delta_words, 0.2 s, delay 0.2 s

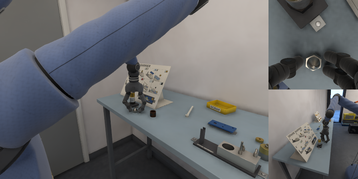R -7 367 816, 1 100 0, 100 -1 -9, 37, tips 0 -30 176, 15 29 178, -15 30 178. Base. Camera 389, -1 28 96, 100 3 0

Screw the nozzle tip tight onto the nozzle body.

R down 3 tipaway 0 close 21t500512497i500491498m500490498 B500500500
